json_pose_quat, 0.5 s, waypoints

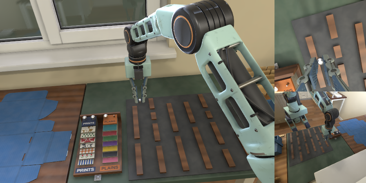R 645 33 109, 0 0 -100, -34 -94 0, 15. Camera -15 299 703, 73 -28 -62, -40 -91 -5
{"arm": {"position": [0.645, 0.033, 0.109], "rotation": [0.001, -0.985, 0.172, -0.001], "gripper": 0.015}}

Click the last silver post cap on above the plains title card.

{"arm": {"position": [0.634, 0.143, 0.109], "rotation": [0.002, -0.985, 0.172, -0.002], "gripper": 0.008}}
